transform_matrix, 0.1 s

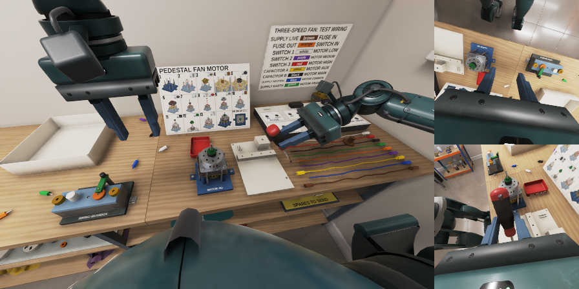R 378 -244 190, 8 81 -58, 100 -9 2, 32. L 330 90 308, 0 -1 -100, -2 100 -1, 46. Base. Head -10 45. Camera 110 -13 472, 70 -12 -71, -17 -99 0
right matrix: 0.036 0.996 0.081 0.378 0.577 -0.087 0.812 -0.244 0.816 0.018 -0.578 0.190; gripper: 0.032
left matrix: -1.000 -0.018 -0.001 0.330 -0.018 1.000 -0.012 0.090 0.002 -0.012 -1.000 0.308; gripper: 0.046
base: 0.000 0.000 0.000
head: -0.166 0.785

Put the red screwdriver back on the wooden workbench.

right matrix: 0.064 0.994 0.092 0.392 0.721 -0.110 0.684 -0.293 0.690 0.022 -0.723 0.171; gripper: 0.000
left matrix: -1.000 -0.015 -0.002 0.330 -0.015 1.000 -0.005 0.141 0.002 -0.005 -1.000 0.294
head: -0.165 0.785
